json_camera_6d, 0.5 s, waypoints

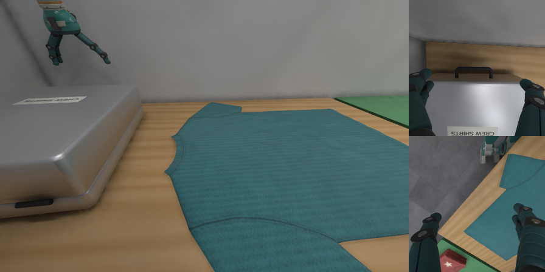R 341 -25 -37, 0 84 55, -77 -35 54, 126, tips 0 -75 146, 12 74 147, -12 74 147. L -445 -272 531, -2 69 72, 100 -5 8, 126, tips 0 85 138, 12 -84 139, -12 -84 139. Base. Head 40 33. Camera 265, 0 -84 -55
{"right": {"position": [0.341, -0.025, -0.037], "rotation": [-0.644, 0.419, -0.640, -0.765, -0.351, 0.539], "gripper": 0.126, "thumb": [0.000, -0.075, 0.146], "index": [0.012, 0.074, 0.147], "middle": [-0.012, 0.074, 0.147]}, "left": {"position": [-0.445, -0.272, 0.531], "rotation": [-0.091, -0.718, 0.690, 0.996, -0.048, 0.081], "gripper": 0.126, "thumb": [0.000, 0.085, 0.138], "index": [0.012, -0.084, 0.139], "middle": [-0.012, -0.084, 0.139]}, "base": [0.000, 0.000, 0.000], "head": [0.699, 0.577]}

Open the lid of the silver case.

{"right": {"position": [0.341, -0.025, -0.037], "rotation": [-0.644, 0.419, -0.640, -0.765, -0.351, 0.539], "gripper": 0.126, "thumb": [0.000, -0.075, 0.146], "index": [0.012, 0.074, 0.147], "middle": [-0.012, 0.074, 0.147]}, "left": {"position": [-0.450, -0.266, 0.534], "rotation": [-0.099, -0.687, 0.720, 0.995, -0.049, 0.090], "gripper": 0.126, "thumb": [0.000, 0.093, 0.134], "index": [0.012, -0.092, 0.135], "middle": [-0.012, -0.092, 0.135]}, "base": [0.000, 0.000, 0.000], "head": [0.698, 0.577]}
